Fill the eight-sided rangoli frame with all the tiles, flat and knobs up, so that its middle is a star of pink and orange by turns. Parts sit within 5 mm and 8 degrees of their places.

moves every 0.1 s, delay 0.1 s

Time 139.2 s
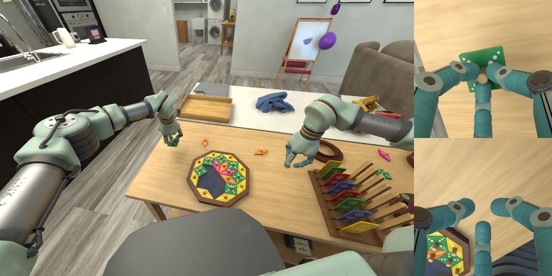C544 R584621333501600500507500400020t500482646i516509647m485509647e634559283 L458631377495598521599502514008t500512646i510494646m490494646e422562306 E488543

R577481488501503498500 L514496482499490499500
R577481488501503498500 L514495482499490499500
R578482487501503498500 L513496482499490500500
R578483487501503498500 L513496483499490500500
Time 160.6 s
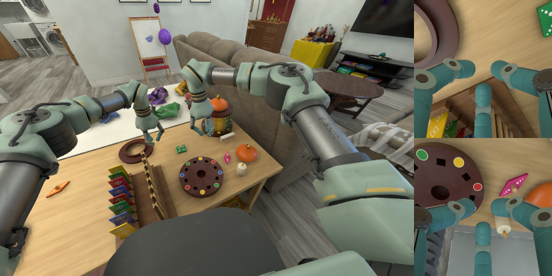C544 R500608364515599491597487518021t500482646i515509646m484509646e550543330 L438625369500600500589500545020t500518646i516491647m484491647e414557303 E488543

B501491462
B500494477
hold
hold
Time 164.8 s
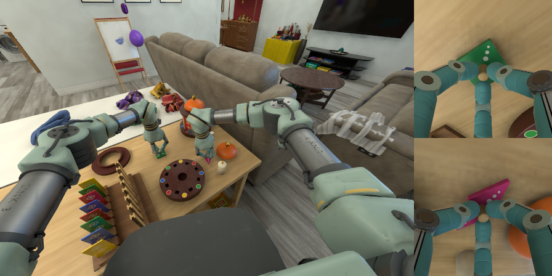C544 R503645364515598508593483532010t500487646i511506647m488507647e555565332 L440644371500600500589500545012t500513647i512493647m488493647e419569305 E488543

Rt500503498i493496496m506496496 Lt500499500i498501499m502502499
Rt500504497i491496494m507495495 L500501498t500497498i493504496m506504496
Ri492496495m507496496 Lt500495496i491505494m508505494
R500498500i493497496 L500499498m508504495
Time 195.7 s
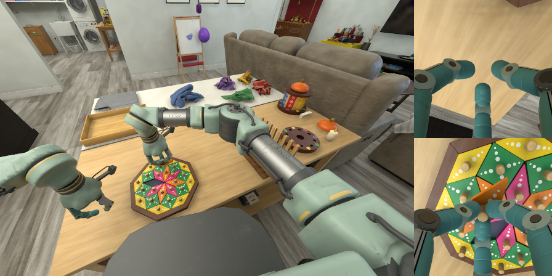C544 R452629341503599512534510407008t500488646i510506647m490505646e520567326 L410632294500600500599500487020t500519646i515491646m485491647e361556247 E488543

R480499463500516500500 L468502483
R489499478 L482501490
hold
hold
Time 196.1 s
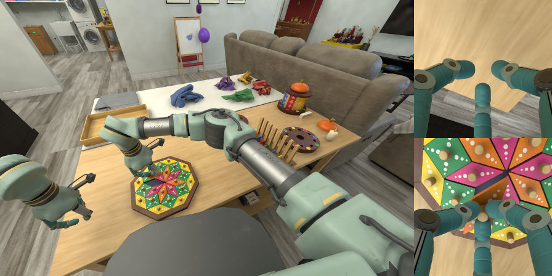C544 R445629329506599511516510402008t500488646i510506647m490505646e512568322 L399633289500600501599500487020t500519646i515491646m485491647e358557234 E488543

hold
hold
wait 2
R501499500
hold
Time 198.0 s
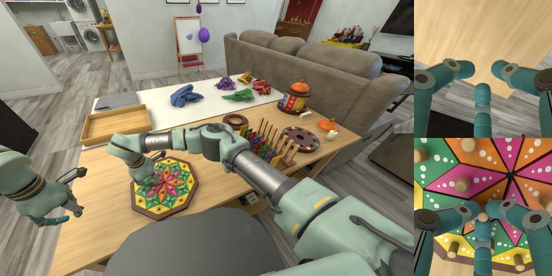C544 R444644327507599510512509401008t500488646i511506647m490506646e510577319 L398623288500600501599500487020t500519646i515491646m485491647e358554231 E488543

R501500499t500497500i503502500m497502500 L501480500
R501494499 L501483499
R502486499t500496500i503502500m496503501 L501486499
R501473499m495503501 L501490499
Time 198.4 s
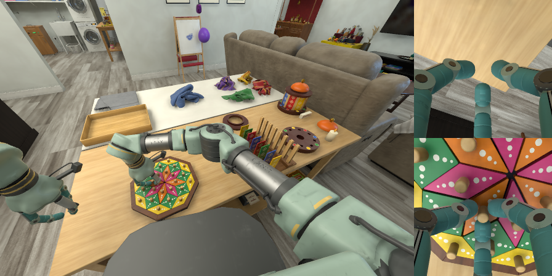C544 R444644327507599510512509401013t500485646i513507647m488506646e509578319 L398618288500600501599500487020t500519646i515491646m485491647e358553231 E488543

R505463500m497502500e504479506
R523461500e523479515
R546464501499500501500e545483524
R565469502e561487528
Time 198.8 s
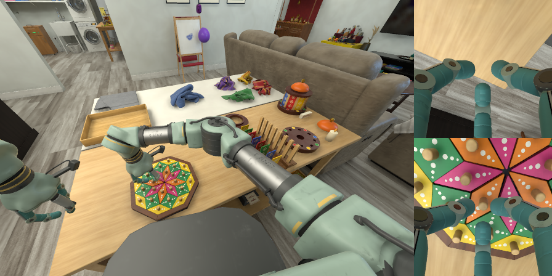C544 R445635327507599510512509401020t500482646i515509647m484509646e511572321 L398615288500600500599500487020t500519646i515491646m485491647e358552230 E488543

R575472503498500501500
R577474502
R578476502498500501500
R578478501
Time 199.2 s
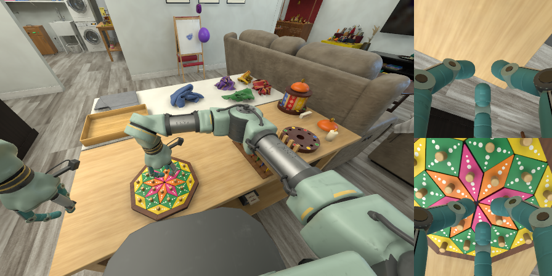C544 R465626328506599509512508401021t500482646i516509647m484509646e531568329 L398615288500600500599500487020t500519646i515491646m485491647e358552230 E488543

R579480502
R579481502498500500500
R580483502498500500500
R580485502498500501500
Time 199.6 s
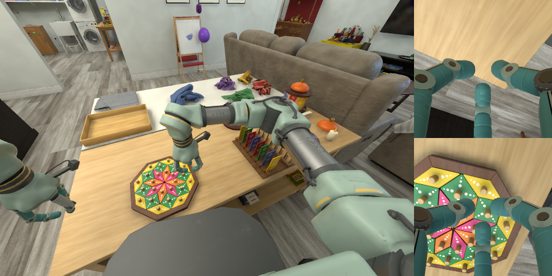C544 R488620329505600507512507401021t500482646i516509647m484509646e555564332 L397615288500600500599500487020t500519646i515491646m485491647e358552230 E488543

R578487502
R568489502
R555491501499500500500
R535494500
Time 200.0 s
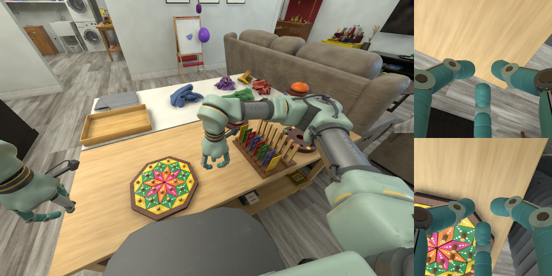C544 R511616330504600506512506401021t500482646i516509647m484509646e579561329 L397615288500600500599500487020t500519646i515491646m485491647e357552230 E488543

R519496500499500500500
R507498499
hold
hold
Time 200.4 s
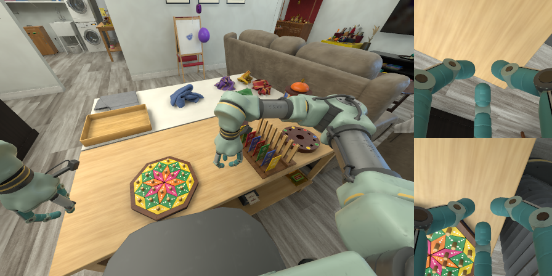C544 R520615330503600505512505401021t500482646i516509647m484509646e588560326 L397615288500600500599500487020t500519646i515491646m485491647e357552230 E488543

hold
hold
hold
hold
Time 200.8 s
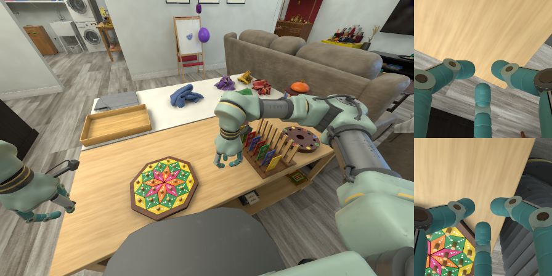C544 R520615330504600505512504401021t500482646i516509647m484509646e588560326 L397615288500600500599500487020t500519646i515491646m485491647e357552230 E488543

hold
hold
hold
hold
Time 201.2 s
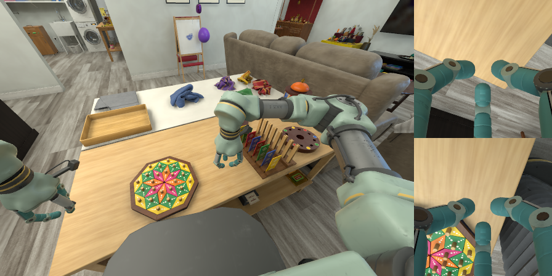C544 R520615330504600505512504401021t500482646i516509647m484509646e588560326 L397615288500600500599500487020t500519646i515491646m485491647e357552230 E488543

done
